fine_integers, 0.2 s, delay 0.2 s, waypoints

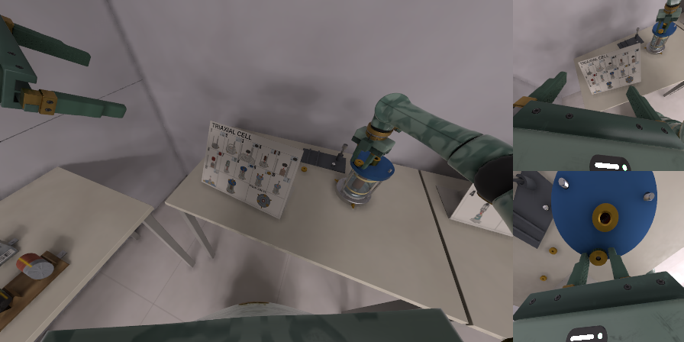R 551 -411 1064, -1 -1 -100, -88 -47 1, 36. L 397 230 1412, 69 -45 -57, -71 -59 -39, 110. Base. Camera 108 -4 1512, 68 -3 -73, -4 -100 0
55064,-41078,106396,26849,-16101,-41,3603,39652,23039,141161,23579,-14103,14459,11000,0,0,0

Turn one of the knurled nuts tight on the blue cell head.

55110,-41033,106452,30785,-5819,-101,3602,39630,23042,141154,23576,-14096,14493,11000,-3,8,0
